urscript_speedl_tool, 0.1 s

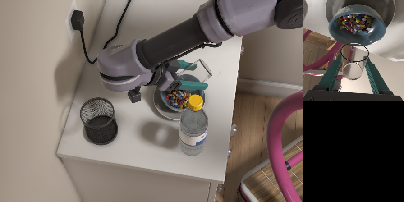R 75 983 663, 71 63 31, -40 -1 92, 53. Camera 1933, -3 86 52, 100 4 0

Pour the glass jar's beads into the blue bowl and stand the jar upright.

speedl(in_tool([0.000, 0.000, 0.000, 0.00, 0.00, 0.00]), a=5)
rq_move(117)
